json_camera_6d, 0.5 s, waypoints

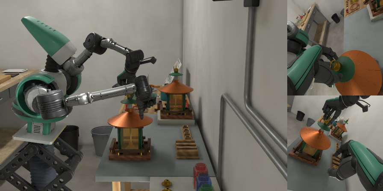R -4 71 1488, 1 83 55, 14 -55 83, 24, tips 15 20 124, 15 74 125, 6 43 74, -10 40 66, -21 39 59. L -69 -9 1727, 0 97 23, 42 21 -88, 42, tips 15 -18 124, 24 -75 125, 6 -75 125, -10 -40 66, -21 -39 60. Base. Camera 700, -1 -97 -23
{"right": {"position": [-0.004, 0.071, 1.488], "rotation": [-0.990, -0.072, 0.119, 0.139, -0.547, 0.826], "gripper": 0.024, "thumb": [0.015, 0.020, 0.124], "index": [0.015, 0.074, 0.125], "middle": [0.006, 0.043, 0.074], "ring": [-0.010, 0.040, 0.066], "little": [-0.021, 0.039, 0.059]}, "left": {"position": [-0.069, -0.009, 1.727], "rotation": [0.908, -0.096, 0.408, 0.419, 0.206, -0.884], "gripper": 0.042, "thumb": [0.015, -0.018, 0.124], "index": [0.024, -0.075, 0.125], "middle": [0.006, -0.075, 0.125], "ring": [-0.010, -0.040, 0.066], "little": [-0.021, -0.039, 0.060]}, "base": [0.000, 0.000, 0.000]}

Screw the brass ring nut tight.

{"right": {"position": [-0.003, 0.071, 1.488], "rotation": [-0.990, -0.073, 0.120, 0.140, -0.541, 0.829], "gripper": 0.024, "thumb": [0.015, 0.020, 0.124], "index": [0.015, 0.073, 0.125], "middle": [0.006, 0.044, 0.073], "ring": [-0.010, 0.040, 0.066], "little": [-0.021, 0.039, 0.058]}, "left": {"position": [-0.068, -0.008, 1.728], "rotation": [0.911, -0.092, 0.403, 0.413, 0.206, -0.887], "gripper": 0.035, "thumb": [0.015, -0.022, 0.124], "index": [0.024, -0.071, 0.125], "middle": [0.007, -0.071, 0.125], "ring": [-0.010, -0.040, 0.066], "little": [-0.021, -0.039, 0.060]}, "base": [0.000, 0.000, 0.000]}
